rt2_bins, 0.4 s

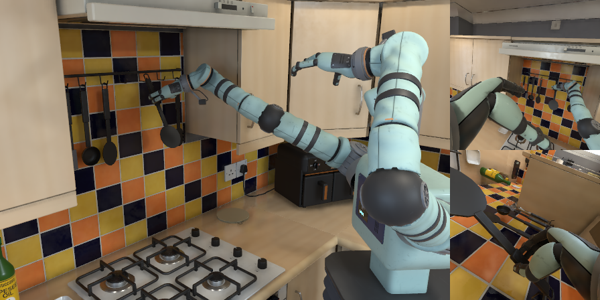R 695 -458 1516, 65 -63 -43, 70 72 1, 16, tips 11 26 103, 19 54 105, 4 55 104. L 261 67 1641, 15 -86 -48, -96 0 -29, 81, tips 13 10 103, 18 -89 104, 3 -89 105. Camera 505 944 1707, -4 -96 -26, -100 4 0

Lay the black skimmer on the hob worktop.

0 110 145 137 128 128 128 251 129 128 128 128 128 128 128 128 128 128 128 128 128 128 128 0 128 128 128 128 128 128 128 128 128
